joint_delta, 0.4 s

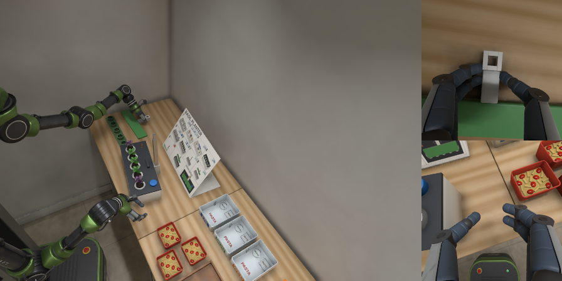R joints -16 2 127 31 -82 98, 552 -46 100, 65 3 -76, 4 -100 -1, 37, tips 0 -28 146, 12 26 147, -12 26 147. L joints 50 53 37 45 -93 52, 618 696 21, 38 14 -91, 33 -94 -1, 26, tips 0 21 145, 12 -22 146, -12 -22 146. Torso joints 578. Base. Camera 589 -692 1221, 26 66 -71, 96 -26 11

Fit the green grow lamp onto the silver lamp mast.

R500500500500500500499t500499500i500500500m500500500 L500500498502500499482t500473487i500524491m500522491 B500500500
